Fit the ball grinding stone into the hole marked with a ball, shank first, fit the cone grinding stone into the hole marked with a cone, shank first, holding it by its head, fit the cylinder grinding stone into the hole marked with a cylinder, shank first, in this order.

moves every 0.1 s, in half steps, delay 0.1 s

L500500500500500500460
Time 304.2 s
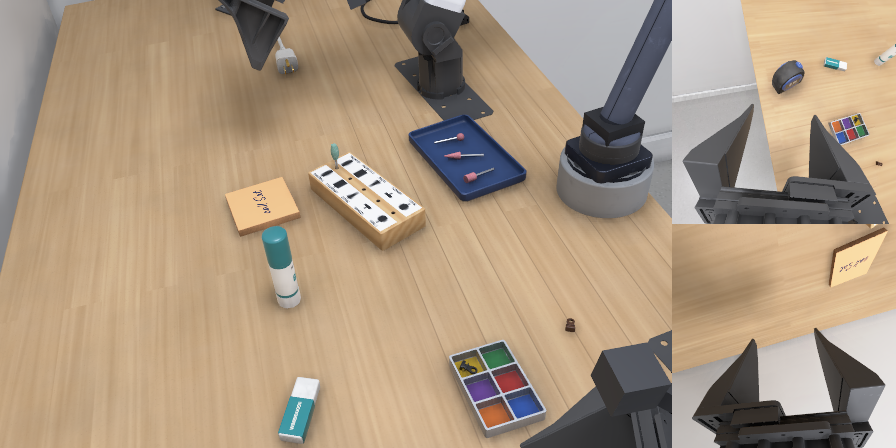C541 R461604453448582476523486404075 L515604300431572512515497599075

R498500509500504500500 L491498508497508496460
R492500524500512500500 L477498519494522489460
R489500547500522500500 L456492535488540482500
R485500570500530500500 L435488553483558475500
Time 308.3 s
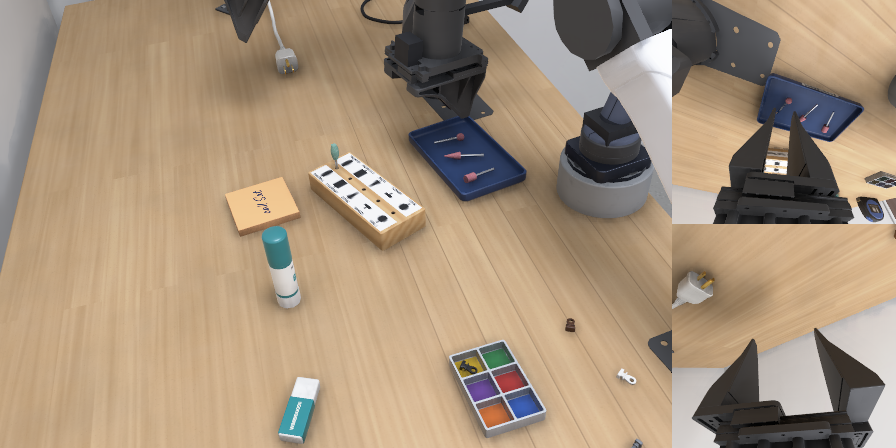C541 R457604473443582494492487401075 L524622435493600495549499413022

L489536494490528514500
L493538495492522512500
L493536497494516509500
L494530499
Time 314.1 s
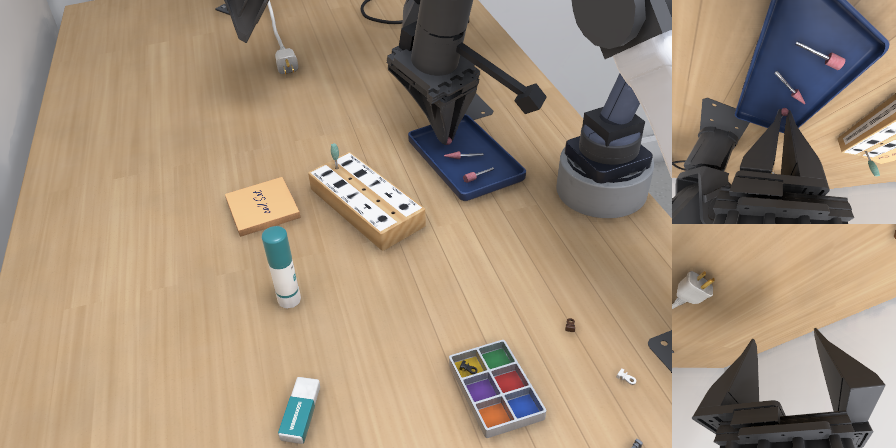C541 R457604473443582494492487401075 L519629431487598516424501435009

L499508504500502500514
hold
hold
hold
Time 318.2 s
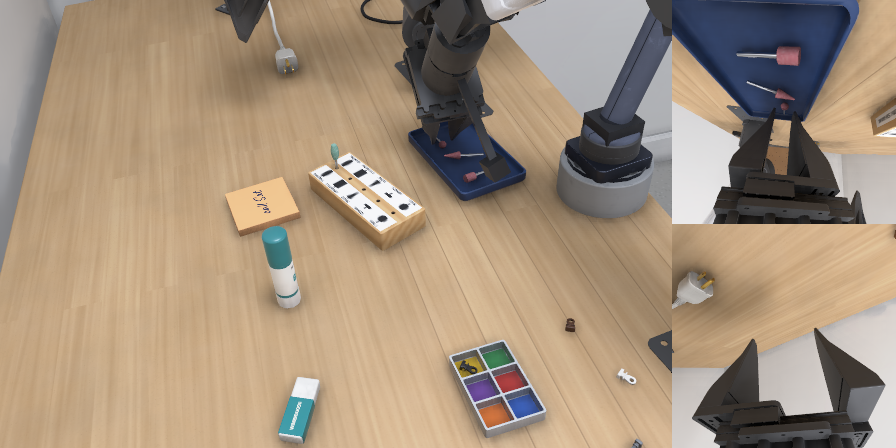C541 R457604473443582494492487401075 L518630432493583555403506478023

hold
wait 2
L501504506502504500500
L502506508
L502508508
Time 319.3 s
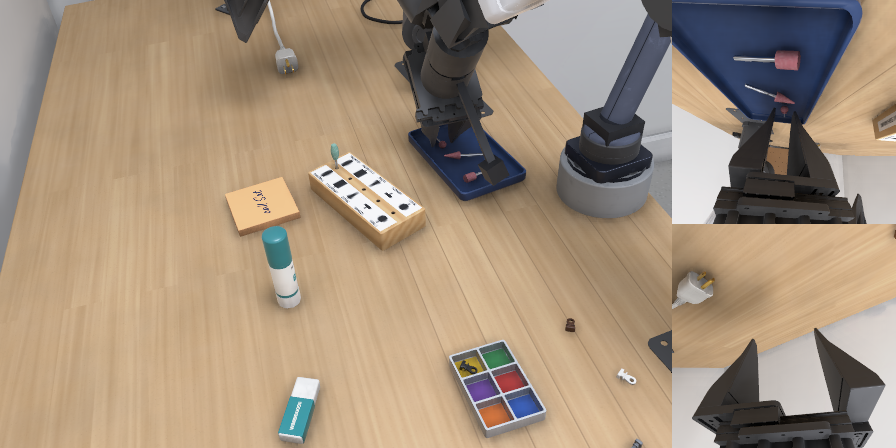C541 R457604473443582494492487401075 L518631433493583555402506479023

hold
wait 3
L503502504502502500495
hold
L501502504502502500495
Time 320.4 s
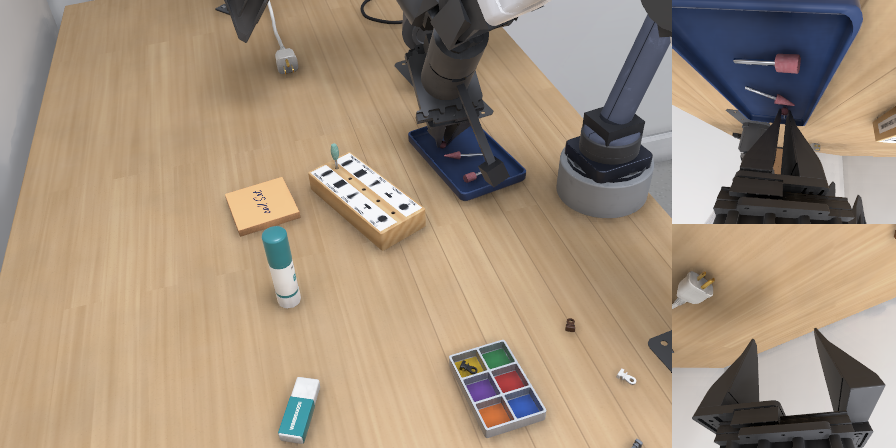C541 R457604473443582494492487401075 L518631433494583555402506479008

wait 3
L505486495500490488500
L511472486501476473500
L513462473502456457500
L515456460503438440500
L514458455503424430500
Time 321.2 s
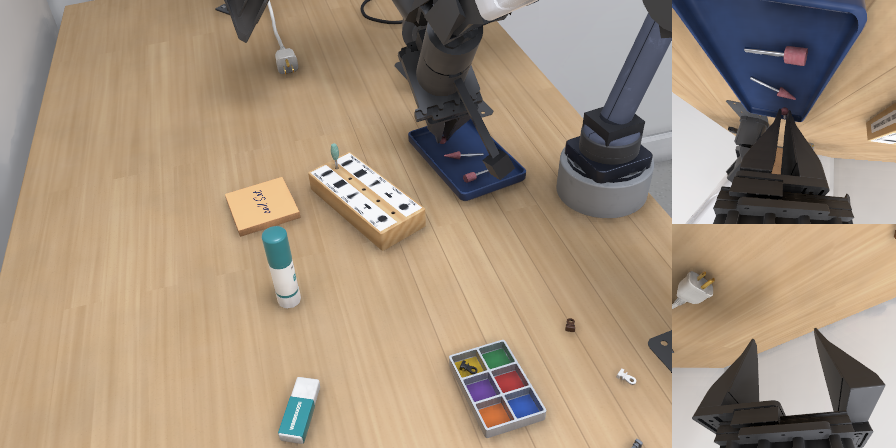C541 R457604473443582494492487401075 L518628431495583555406514470008

L513460453501416422500
L511462453503414420500
L509466451503412418500
L507466454502412416500
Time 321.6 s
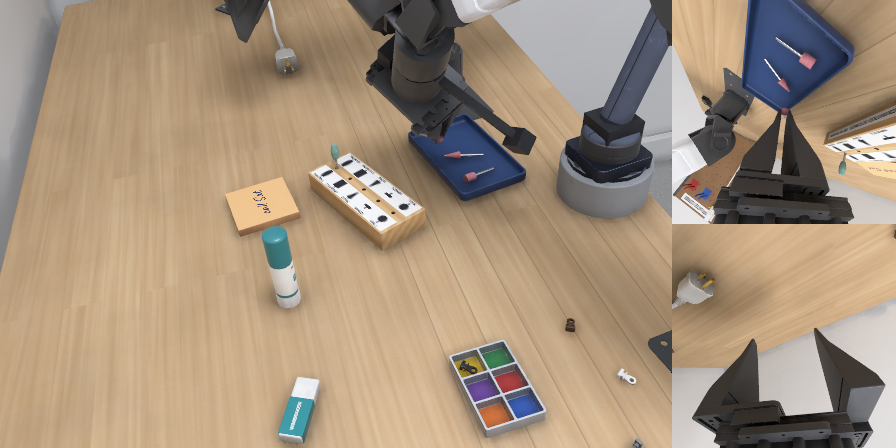C541 R457604473443582494492487401075 L516623424500583556432541439008

L504464458504412416500
L499462464504412416500
L498458466506412415500
L492456467506414415500
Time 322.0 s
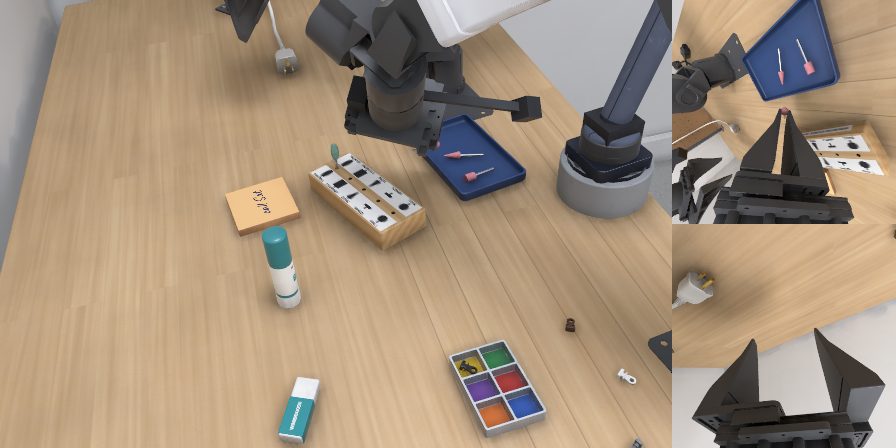C541 R457604473443582494492487401075 L514619416505581559479558421008

L488454468506414415500
L481454467506414415500
L477456468508416415500
L473458466508416415500
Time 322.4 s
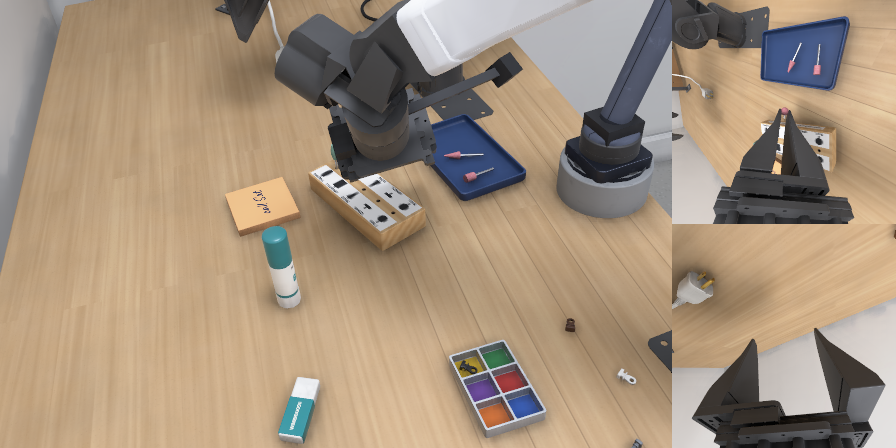C541 R457604473443582494492487401075 L510614409508576564539557428008

L469462465510418415500
L465464464510420415500
L460470463511424418500
L461480465512430426500
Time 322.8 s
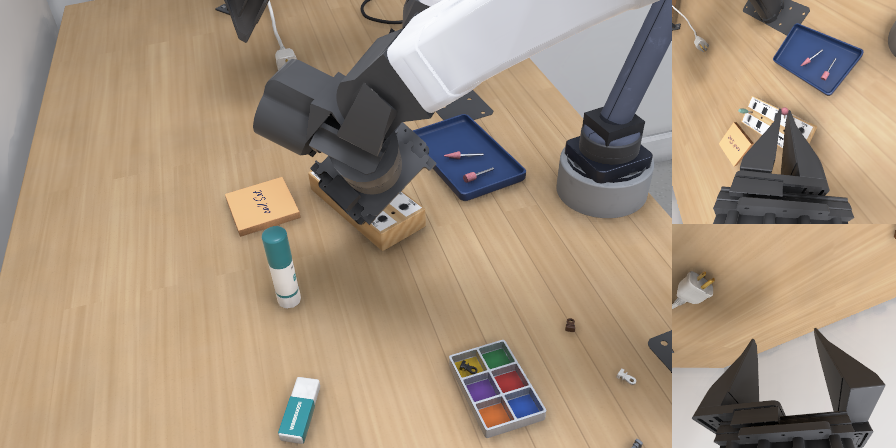C541 R457604473443582494492487401075 L504611403509570570580537453008

L463488466512440437500
L468500470511452449500
L471508475509464464500
L481514483508476476500
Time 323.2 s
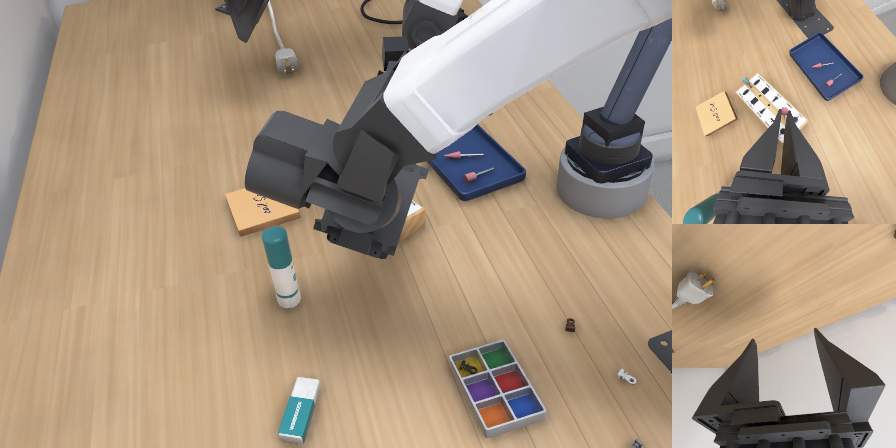C541 R457604473443582494492487401075 L500611398508566575595516475008

L490518492507486484500
L495512497504492491500
hold
hold
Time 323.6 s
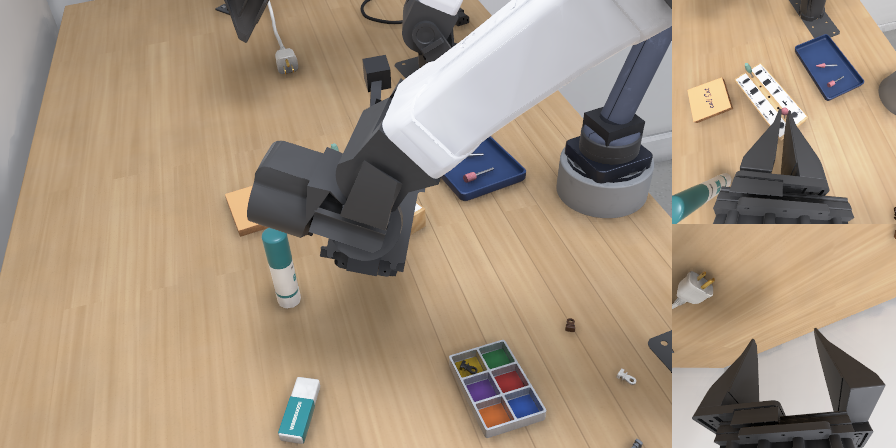C541 R457604473443582494492487401075 L498614395508564576598508483008

L498498502
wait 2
L503502504504500499500
L505506505
L507510505
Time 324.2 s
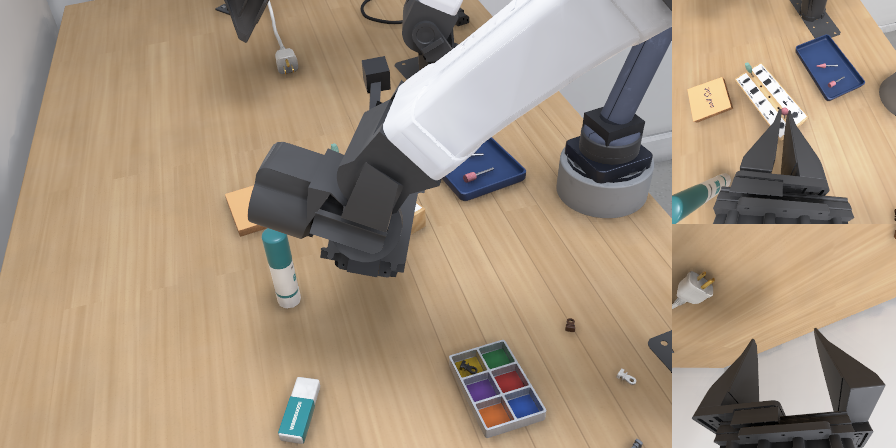C541 R457604473443582494492487401075 L499614396508564576598508483008

L505512505
L503512506502500500500
L503512506
hold
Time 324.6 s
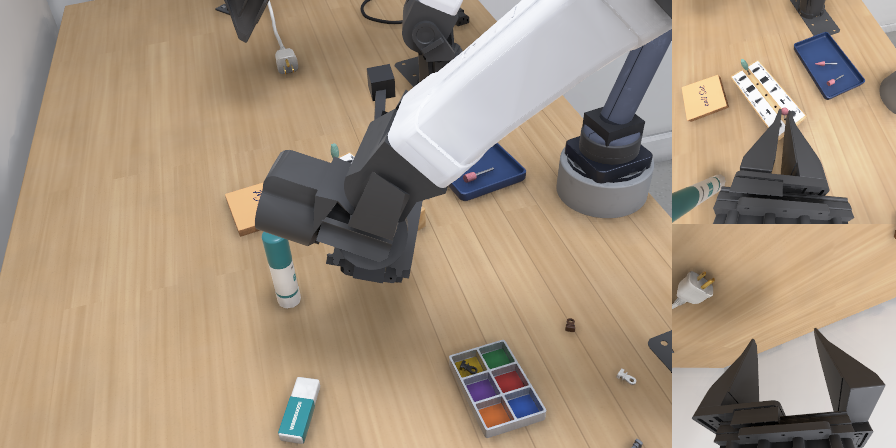C541 R457604473443582494492487401075 L500616396508564576598508483008

L501508504
L498506502502500498500
hold
hold
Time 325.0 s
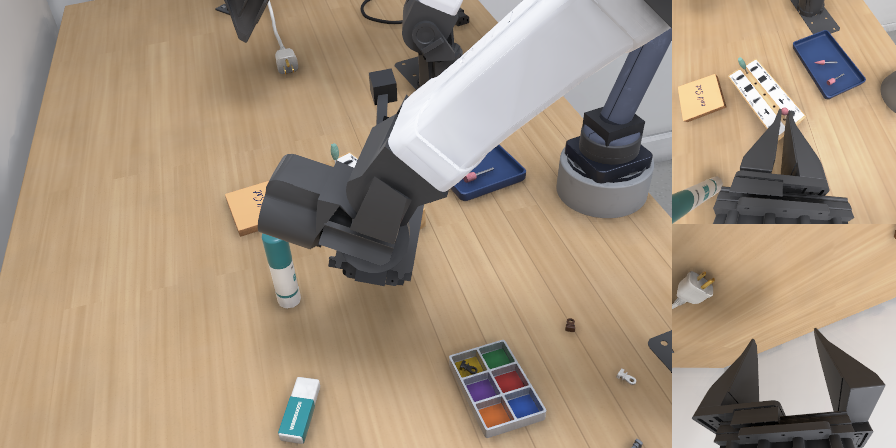C541 R457604473443582494492487401075 L500617396509564576598508483008

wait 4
L500500500
L498500500502498500500
L498502500
L498506500
L498508500
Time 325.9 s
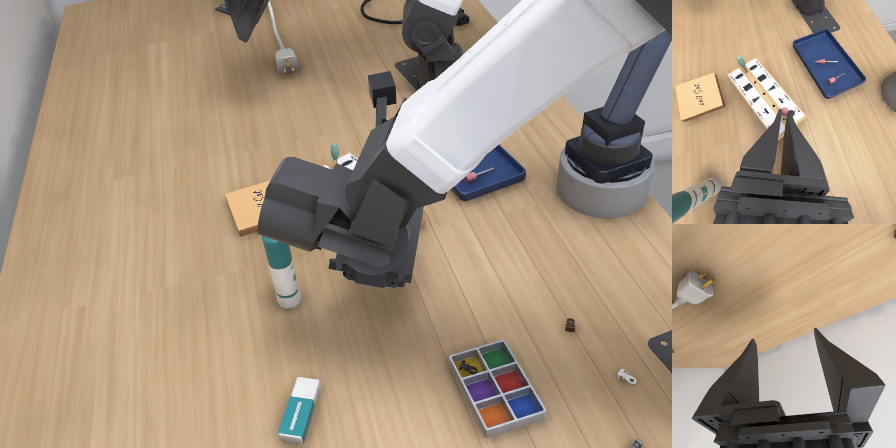C541 R457604473443582494492487401075 L500618396509564576598507483008

L498510500502500502500
L498512502
L496512503
L499514504
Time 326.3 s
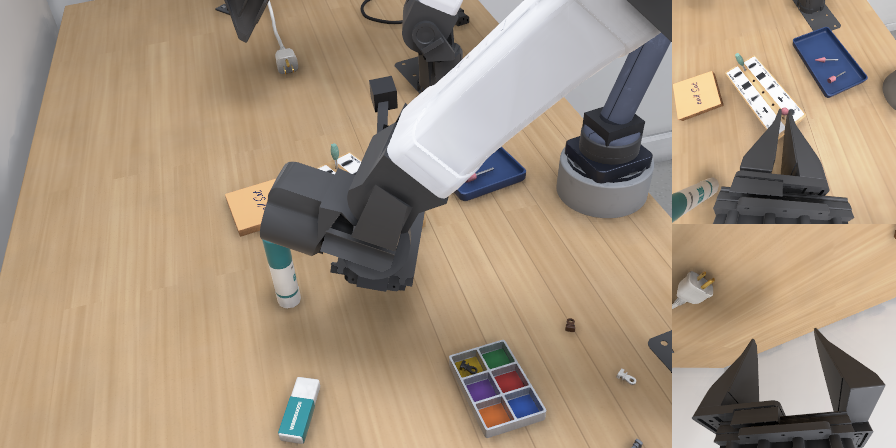C541 R457604473443582494492487401075 L500619396508564576598507483008

L499512504
L501510504502500500500
hold
hold
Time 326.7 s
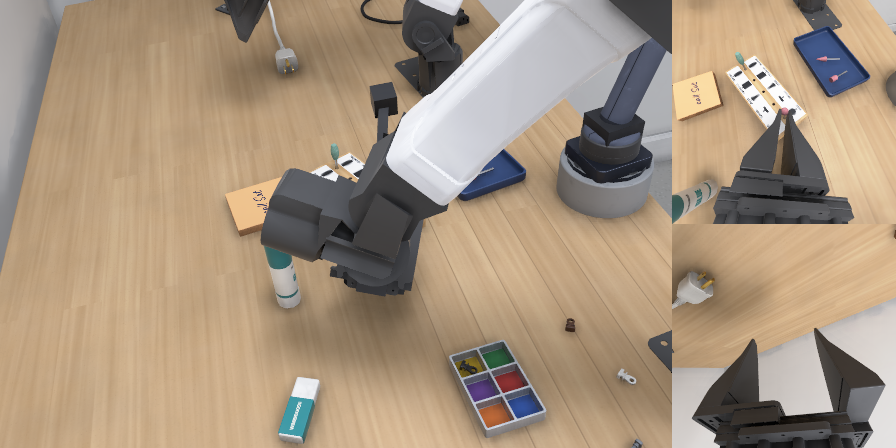C541 R457604473443582494492487401075 L500620396508563577598508483008

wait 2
L499516496491498498500
L499522494485498495500
L499526494
L501530494485498497500
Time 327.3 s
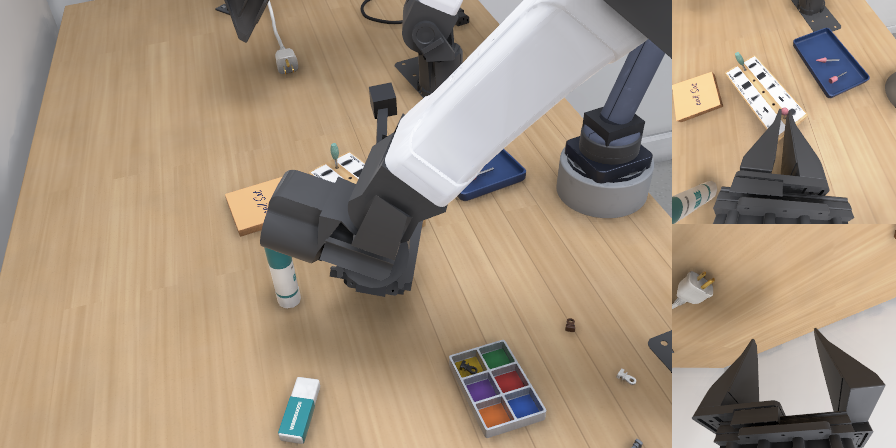C541 R457604473443582494492487401075 L500620397509563577598507483008

L501532494
L501534494
hold
L499520494
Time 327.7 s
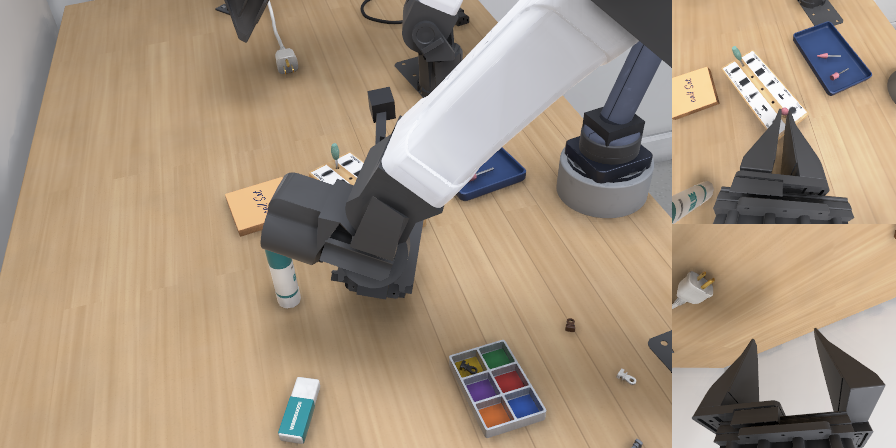C541 R457604473443582494492487401075 L500623396510565576598506483008

hold
L499512496494500499500
hold
L499510496
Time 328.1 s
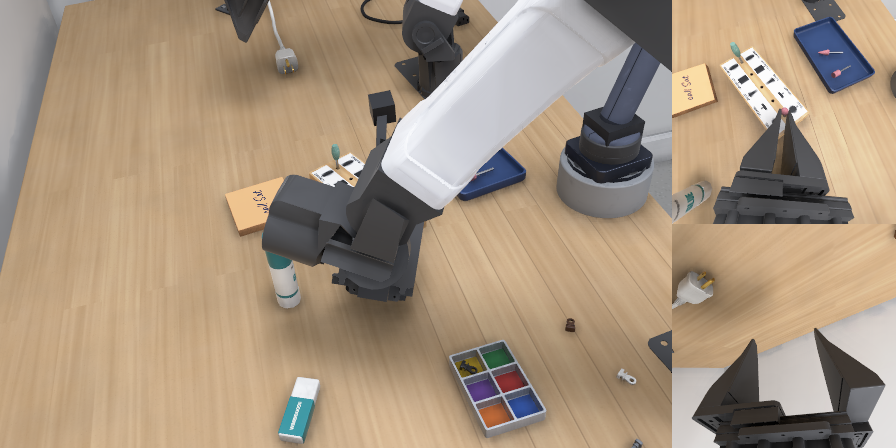C541 R457604473443582494492487401075 L500624396509566575598506483008

L499508496494500499511
hold
hold
hold
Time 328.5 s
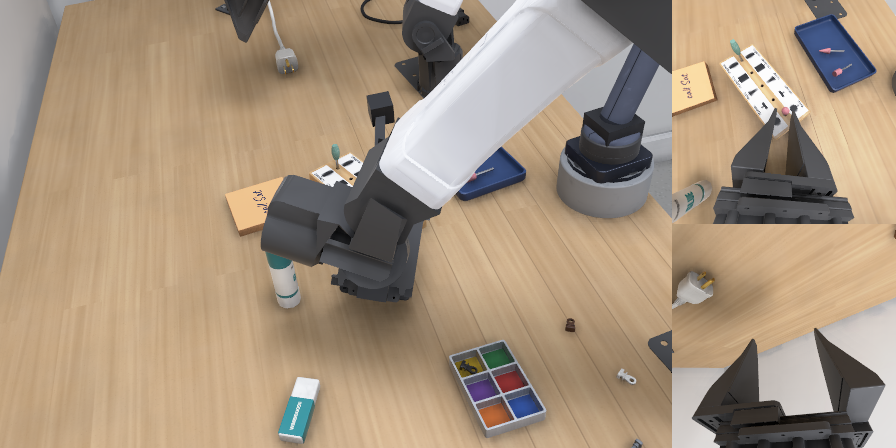C541 R457604473443582494492487401075 L500624396509567574598505483019

hold
L502506498498500500500
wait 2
L511486484496508499500
L521466470494516501500
L533434459495536515500
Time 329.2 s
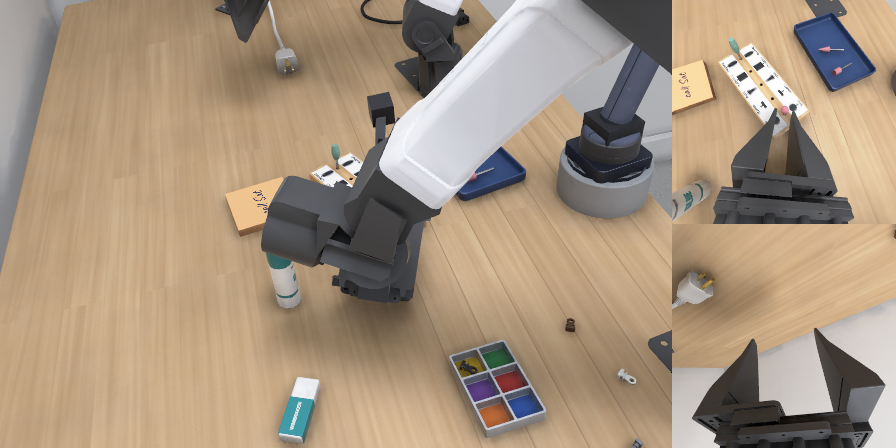C541 R457604473443582494492487401075 L500624395510567573598505482019

L544414455495556529503
L556416463497576545500
L564432473496590556500
L570456481497598560500
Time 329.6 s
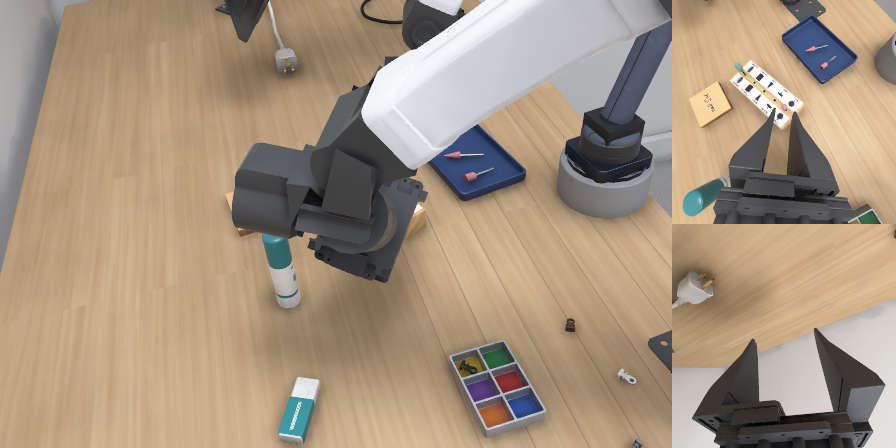C541 R457604473443582494492487401075 L502610391514570570587524458022

L567474487500600561500
L561490488502602563500
L553502490503604560500
L545510491505606560500
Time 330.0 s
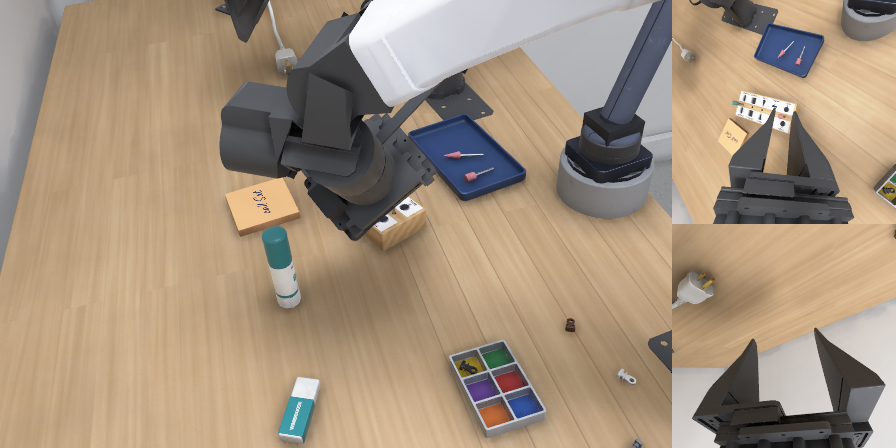C541 R457604473443582494492487401075 L509606392521575563555544429022

L537516493505606558500
L531520492507606558500
L527522493509608555500
L521526494510608553500
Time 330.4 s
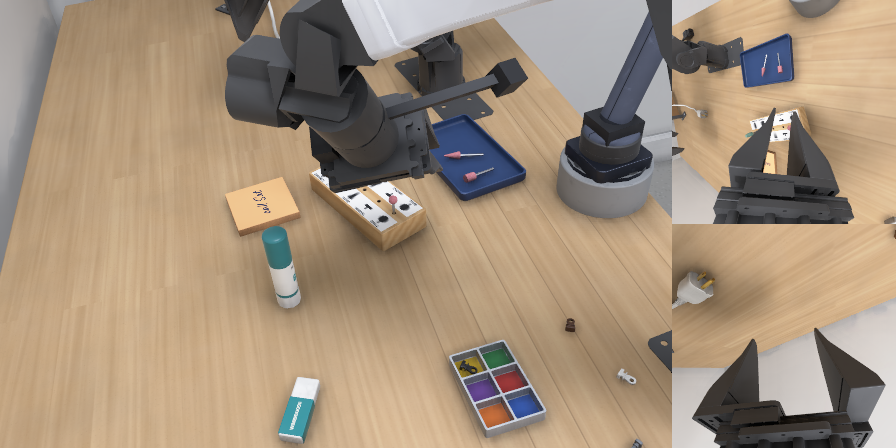C541 R457604473443582494492487401075 L513607393528579554504555417022

L514528497512610551500
L508530500512610551500
L505530505513610548500
L502530510515612546500
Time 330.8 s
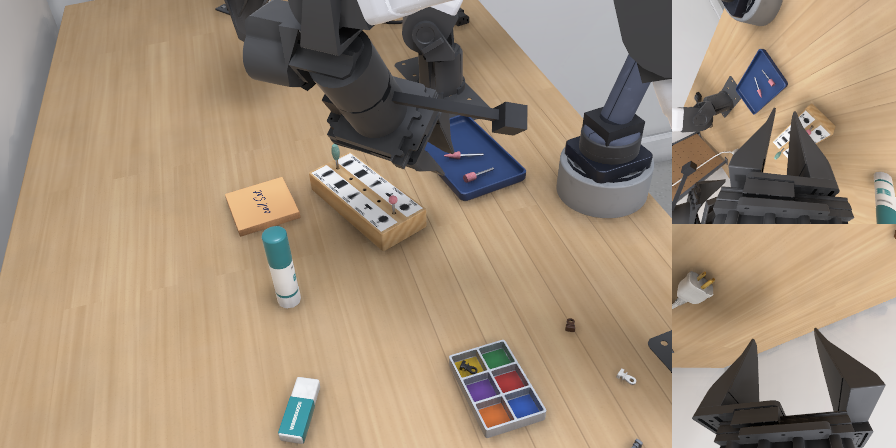C541 R457604473443582494492487401075 L516610395533584544451555432022

L499530515515612544500
L495528517516612542500
L492526522516614540500
L491524528517614537500
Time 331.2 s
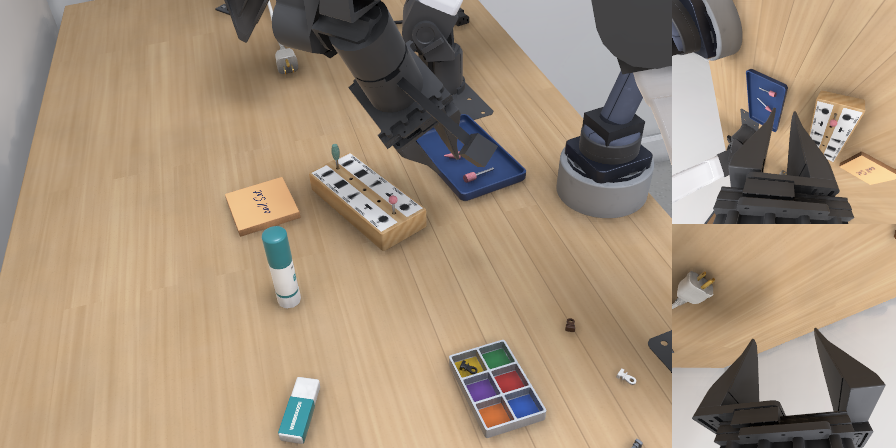C541 R457604473443582494492487401075 L517613399534588533415544470022

L490522534517616535500
L491522538517616533500
L494520544516616531500
L499520549516616530500
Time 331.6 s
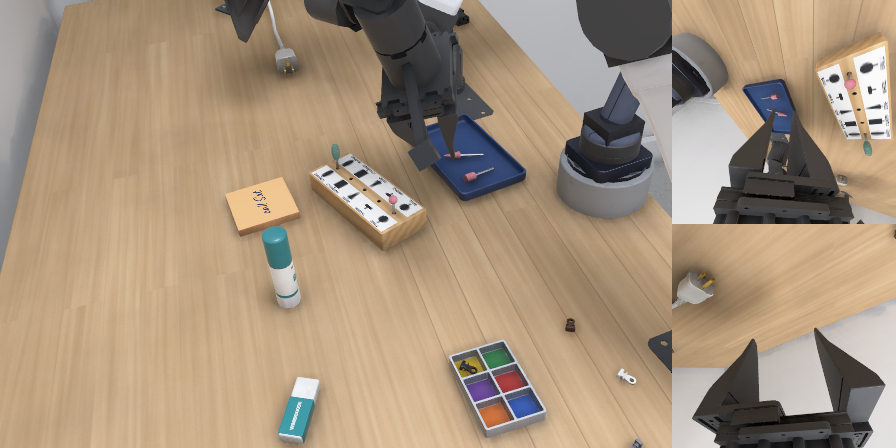C541 R457604473443582494492487401075 L517616406534591523407529521022

L504520552515616528500
L509522557515616526500
L511524559514612522500
L515524556512602518500
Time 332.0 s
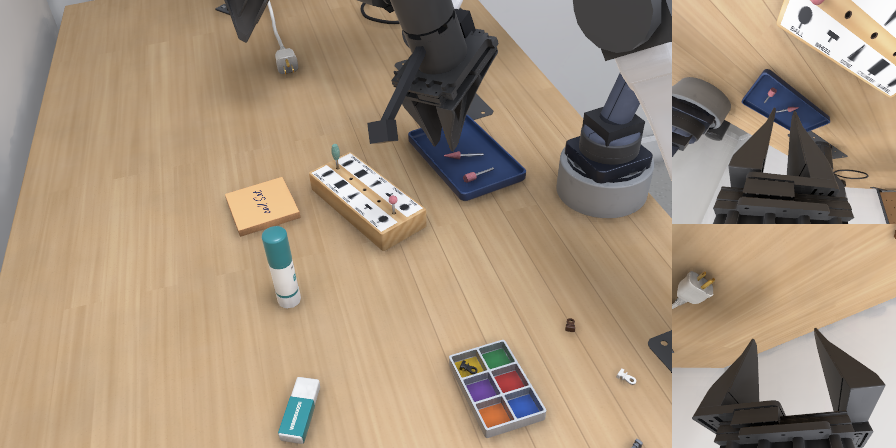C541 R457604473443582494492487401075 L518619414532594513428515567022

L516524552509590515500
L518526541507574513500
L516528530506558509500
L512528518503540506500
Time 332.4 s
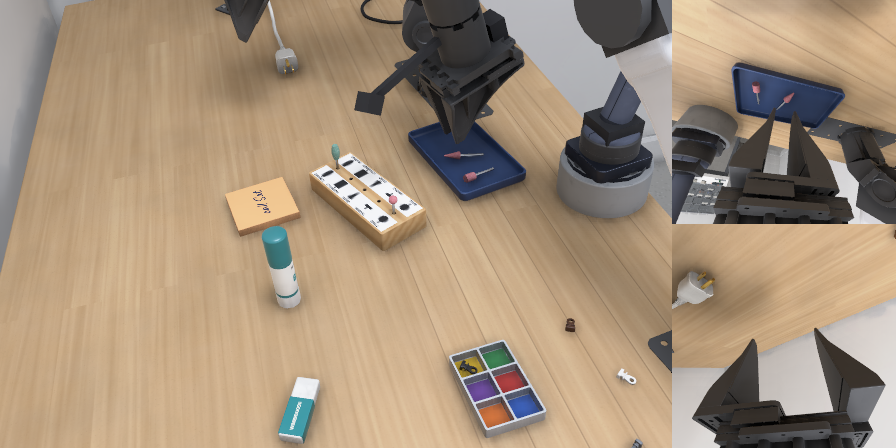C541 R457604473443582494492487401075 L522622423529596504463507593022

L506526509
L501520506
hold
L496508503500504502500
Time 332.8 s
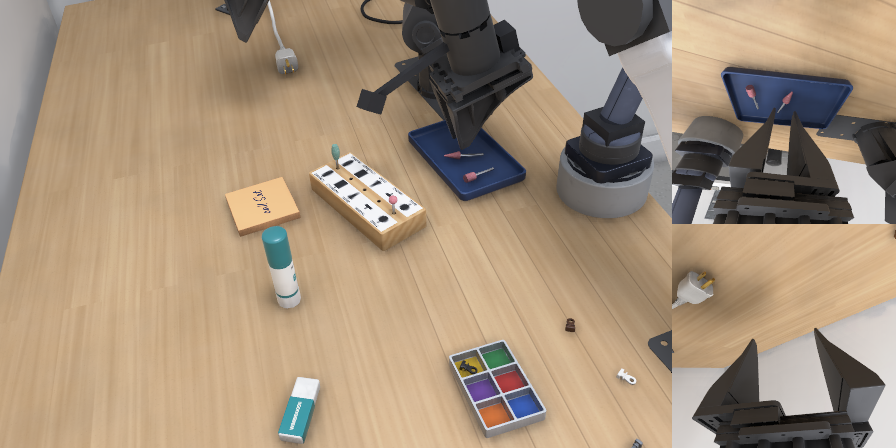C541 R457604473443582494492487401075 L524625423529596502472506596022

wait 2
L491508508503504504500
L488512511505504505500
L488520511507504505500
L489526508
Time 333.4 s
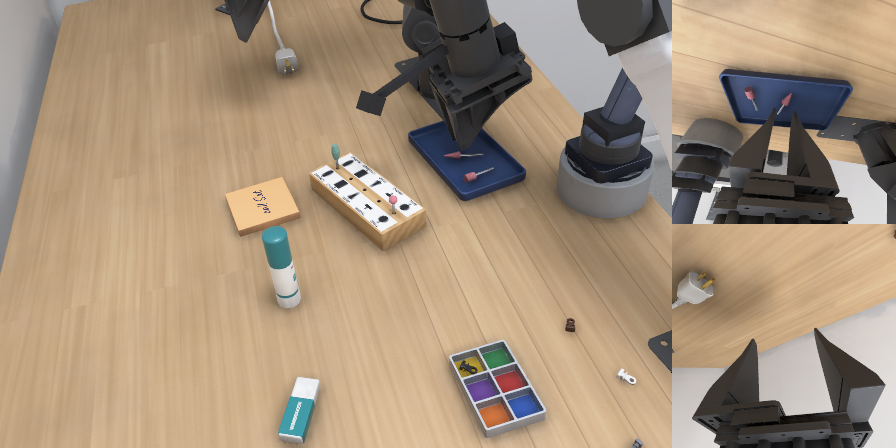C541 R457604473443582494492487401075 L523626424528596502473506596022

L493524505503504504500
L495520505
L494514503
L496512501500502502500
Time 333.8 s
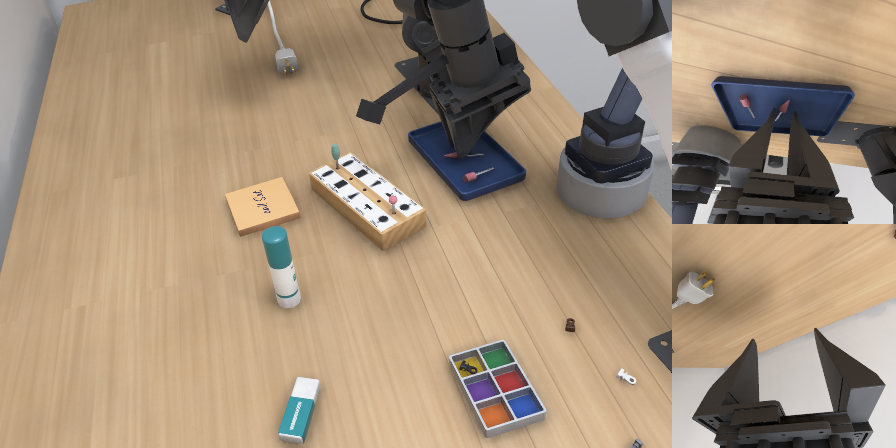C541 R457604473443582494492487401075 L523629424527596503474504596022

hold
L496504501
hold
hold
hold
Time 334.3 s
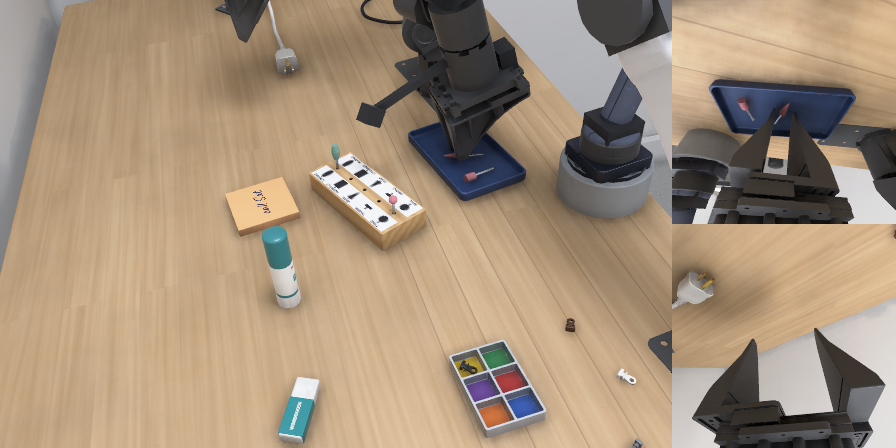C541 R457604473443582494492487401075 L523630424527596503474504596022

L500500500
L502500500500504502495
hold
L500498500
hold
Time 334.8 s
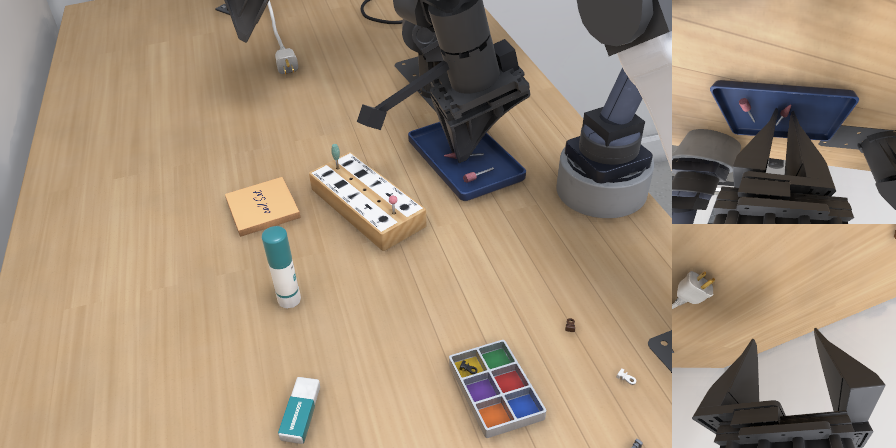C541 R457604473443582494492487401075 L523630424528596503474505597017

hold
L496496503502502502495
hold
L496496503500502502488
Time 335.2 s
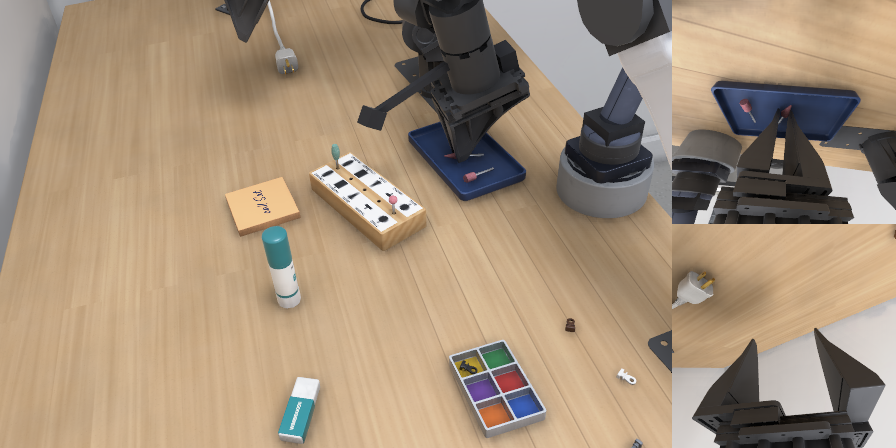C541 R457604473443582494492487401075 L523630423528596503475505597012

hold
hold
hold
hold
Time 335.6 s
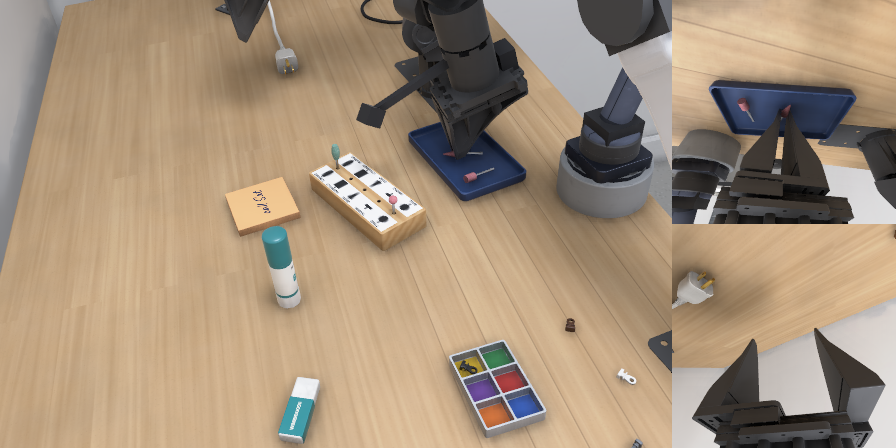C541 R457604473443582494492487401075 L523630424527596503475504597009

L500500498
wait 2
L497480494496484503500
L494462491493466505500
L490452492492436510500
L488454492490412512500
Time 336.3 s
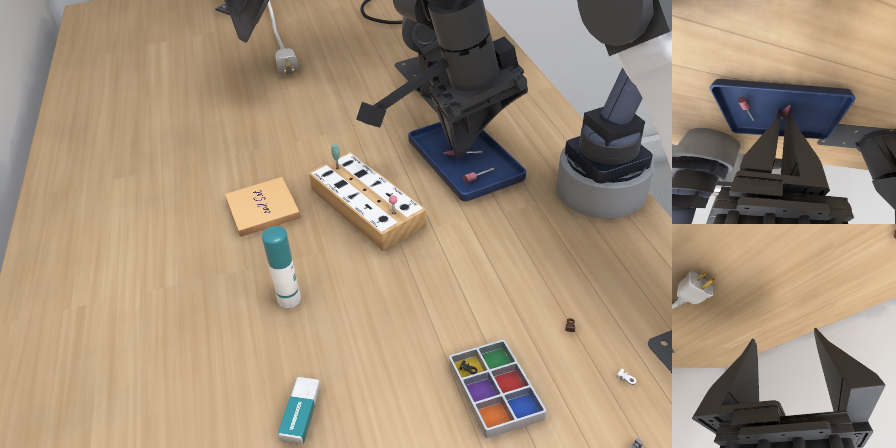C541 R457604473443582494492487401075 L523629424527596504472504596009

L490470492490392512500
L491484496492380512500
L493494503496376511500
L494502509502376510500
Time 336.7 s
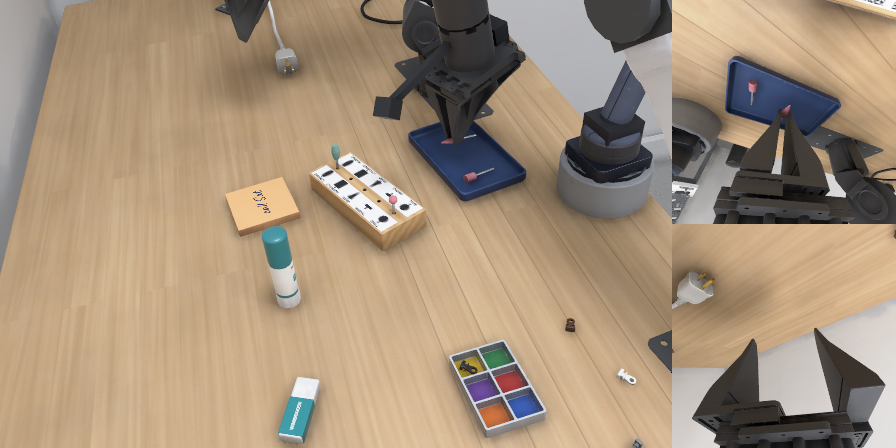C541 R457604473443582494492487401075 L522624423520598509437506577009

L497508517503384507500
L498512521507394507500
L498514523509408504500
L498514521509424504500
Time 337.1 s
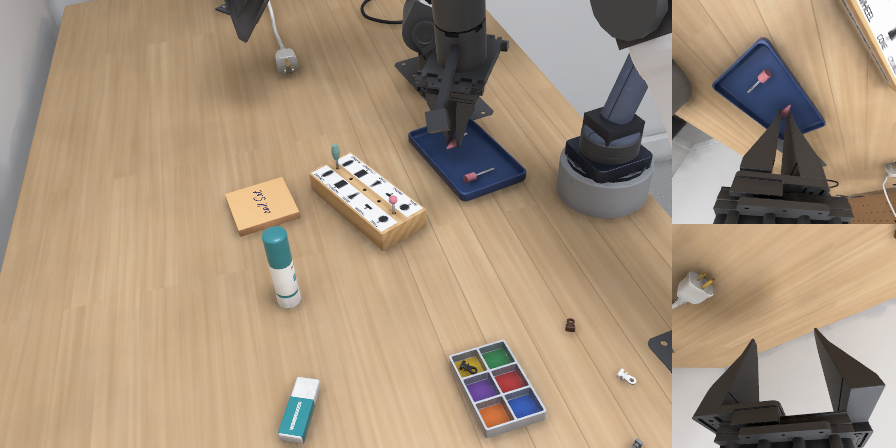C541 R457604473443582494492487401075 L522625423510598515407504536009

L499516516507444503500
L498518513505462503500
L500514508
L497508507502486502500
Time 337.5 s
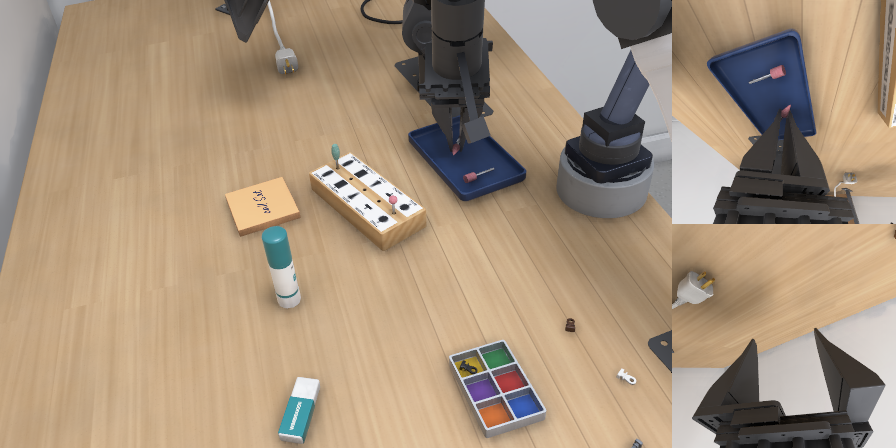C541 R457604473443582494492487401075 L522628425505598519400503507009

L497502507
hold
hold
L496500511503498504500
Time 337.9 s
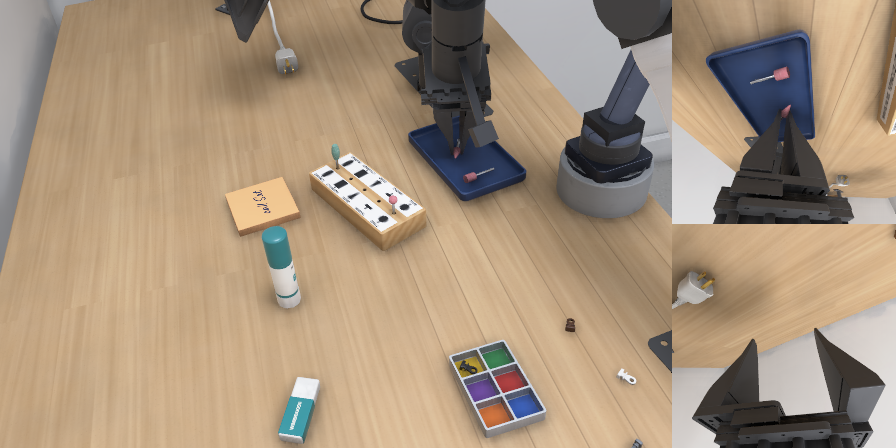C541 R457604473443582494492487401075 L522629425504598520400503502009

L497504515
L496508513
L498512509
L499510504500498500500
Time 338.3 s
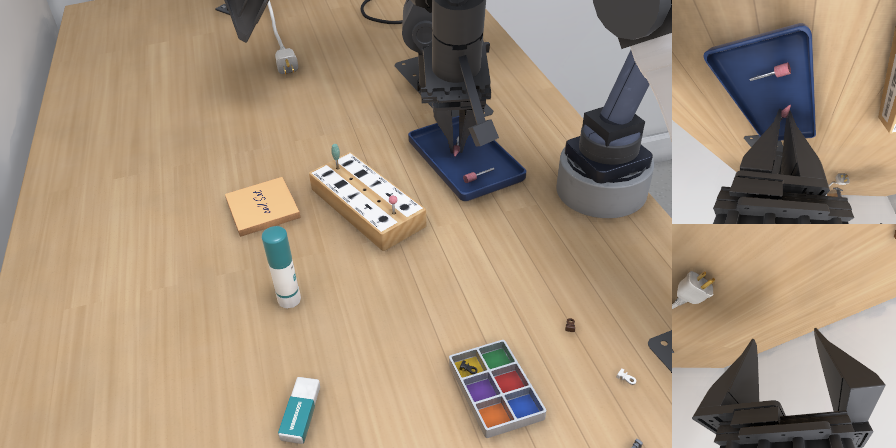C541 R457604473443582494492487401075 L523629426503598520400503502009

L498510502500498500513
hold
hold
hold
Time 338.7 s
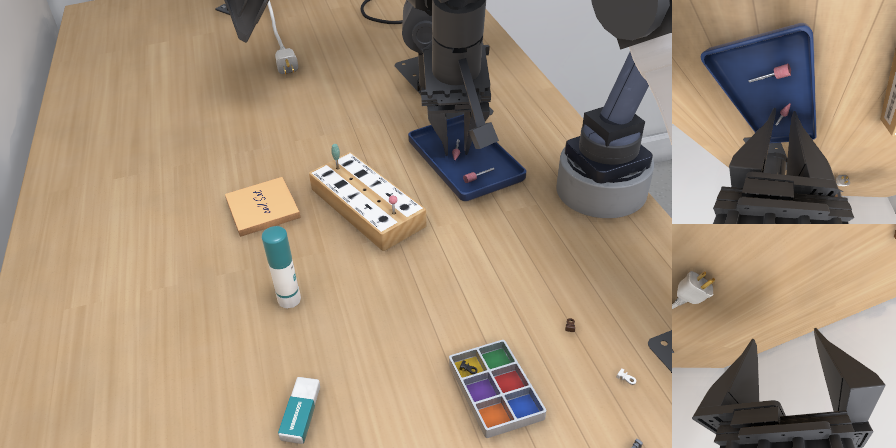C541 R457604473443582494492487401075 L522630426503598520400503501022

hold
hold
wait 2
L500496512514510497500
L502488522527522493500
